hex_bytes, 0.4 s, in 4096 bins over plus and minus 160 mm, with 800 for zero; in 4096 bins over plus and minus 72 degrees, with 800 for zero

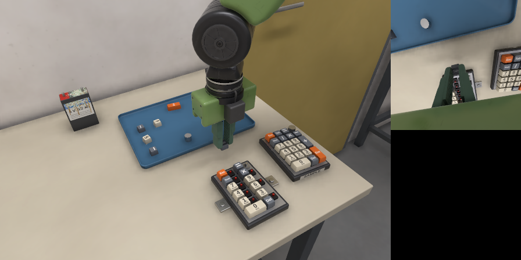R 37 404 424, 0 100 1, 88 0 47, 14. Base. Camera 452, -3 65 76, 100 5 0

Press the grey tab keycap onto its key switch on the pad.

5C9760844802809819FFF800800800
